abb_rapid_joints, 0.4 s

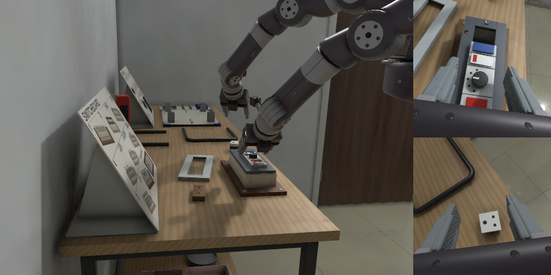R joints 40 68 22 50 113 -47 126, 388 -663 148, -27 -66 -71, -92 40 -2, 66. L joints -48 78 31 29 90 30 61, 401 -359 99, 2 -77 -64, -100 -2 0, 65. Torso joints 827. Base. Camera 678 658 398, -13 -96 -25, -99 13 2
T_ROB_R: MoveAbsJ [40.1,68.0,22.1,50.3,112.6,-46.9,125.5], vmax, fine, tool0;
T_ROB_R: g_MoveTo 66.1;
T_ROB_L: MoveAbsJ [-48.2,77.7,31.0,28.9,90.0,29.9,61.4], vmax, fine, tool0;
T_ROB_L: g_MoveTo 64.6;
Set_torso [826.6];
Set_base [0.0,0.0,0.0];

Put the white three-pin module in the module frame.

T_ROB_R: MoveAbsJ [40.7,78.5,20.4,42.8,110.2,-45.5,126.8], vmax, fine, tool0;
T_ROB_L: MoveAbsJ [-45.8,49.0,49.5,42.7,96.3,27.9,55.6], vmax, fine, tool0;
T_ROB_L: g_MoveTo 79.6;
Set_base [0.2,-0.2,0.0];
